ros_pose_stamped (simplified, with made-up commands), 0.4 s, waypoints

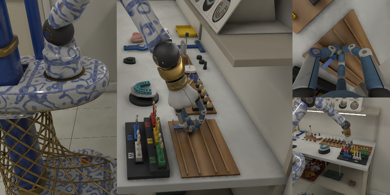R 500 -356 23, 37 -5 -93, 35 -92 19, 9, tips 0 -13 146, 10 6 145, -11 7 146. Base. Camera 285 -1126 596, 8 85 -52, 100 -8 0
pose: {position: {x: 0.4997, y: -0.3558, z: 0.0230}, orientation: {x: 0.963, y: 0.193, z: 0.178, w: 0.062}}
gripper: {position: 0.0090}
thumb: {thumb_x: 0.0000, thumb_y: -0.0132, thumb_z: 0.1456}
index: {index_x: 0.0096, index_y: 0.0056, index_z: 0.1448}
middle: {middle_x: -0.0110, middle_y: 0.0072, middle_z: 0.1459}
base: {forward: 0.0000, left: 0.0000, turn_left: 0.000}

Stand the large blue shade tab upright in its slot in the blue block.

pose: {position: {x: 0.4882, y: -0.3593, z: 0.0562}, orientation: {x: 0.943, y: 0.230, z: 0.235, w: 0.057}}
gripper: {position: 0.0066}
thumb: {thumb_x: 0.0000, thumb_y: -0.0125, thumb_z: 0.1451}
index: {index_x: 0.0092, index_y: 0.0055, index_z: 0.1446}
middle: {middle_x: -0.0100, middle_y: 0.0050, middle_z: 0.1449}
base: {forward: 0.0000, left: 0.0004, turn_left: 0.000}
